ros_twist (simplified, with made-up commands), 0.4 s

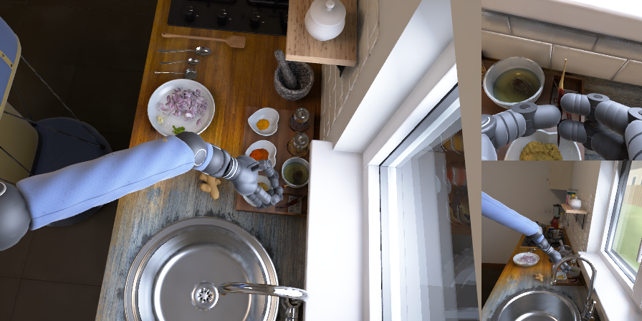R 1042 -269 1001, 73 -3 -68, 6 -99 11, 0, tips 0 -13 159, 15 8 161, -15 8 160. Base. Camera 944 -641 2214, -1 35 -94, 100 9 2

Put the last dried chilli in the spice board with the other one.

twist: {linear: {x: 0.082, y: -0.063, z: -0.062}, angular: {x: 0.02, y: -0.08, z: 0.08}}
gripper: {position: 0.000}
thumb: {thumb_x: 0.000, thumb_y: 0.000, thumb_z: 0.000}
index: {index_x: 0.000, index_y: 0.000, index_z: 0.000}
middle: {middle_x: 0.000, middle_y: 0.000, middle_z: 0.000}
cmd_vel: {linear: {x: 0.000, y: 0.000}, angular: {z: 0.000}}
